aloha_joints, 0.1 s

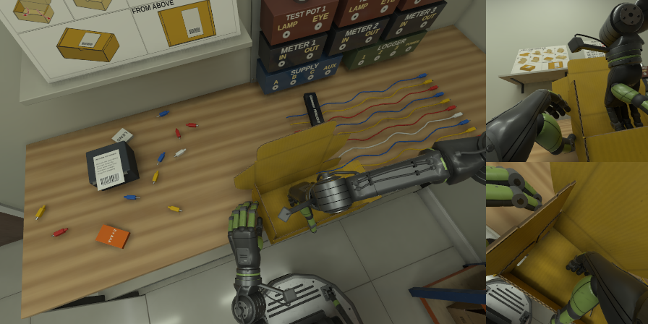R joints 85 23 -107 103 66 -71 83, 416 -36 834, -39 -3 -92, 92 5 -39, 88, tips 11 -11 123, 18 90 126, 3 94 125, -12 93 121, -28 93 108. L joints -17 3 -9 111 -57 11 84, 450 85 875, 74 -53 -41, -56 -17 -81, 44, tips 10 -18 122, 21 -76 126, 4 -76 125, -13 -77 122, -28 -79 109. Torso joints 418. Base. Camera 309 168 1539, 41 -13 -90, -34 -94 -1
[-0.304, 0.046, -0.157, 1.932, -1.004, 0.200, 1.462, 0.45, 0.010, -0.018, 0.122, 0.021, -0.076, 0.126, 0.004, -0.076, 0.125, -0.013, -0.077, 0.122, -0.028, -0.079, 0.109, 1.484, 0.396, -1.866, 1.791, 1.157, -1.240, 1.451, 0.92, 0.011, -0.011, 0.123, 0.018, 0.090, 0.126, 0.003, 0.094, 0.125, -0.012, 0.093, 0.121, -0.028, 0.093, 0.108, 0.418, 0.000, 0.000, 0.000]

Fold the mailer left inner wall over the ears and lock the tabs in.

[-0.284, 0.060, -0.150, 1.899, -1.023, 0.313, 1.389, 0.58, 0.022, -0.007, 0.123, 0.021, -0.075, 0.126, 0.004, -0.076, 0.125, -0.012, -0.077, 0.122, -0.028, -0.079, 0.109, 1.467, 0.386, -1.871, 1.767, 1.177, -1.229, 1.430, 0.90, 0.015, -0.004, 0.124, 0.021, 0.096, 0.125, 0.004, 0.098, 0.125, -0.013, 0.092, 0.121, -0.028, 0.094, 0.108, 0.417, 0.000, 0.000, 0.000]
